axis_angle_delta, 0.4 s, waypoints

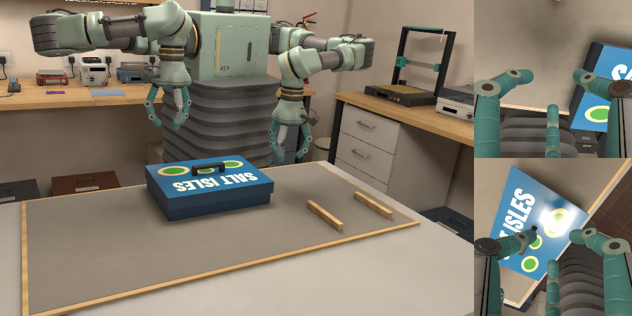R 332 -344 211, 7 -3 -100, -99 14 -8, 49, tips 0 -33 146, 28 16 146, -28 16 146. L 451 -59 124, 1 0 -100, 53 -85 1, 59, tips 0 38 147, 32 -19 147, -33 -19 147. Base. Camera 1226 -780 501, -76 55 -36, 56 82 6

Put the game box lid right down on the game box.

done
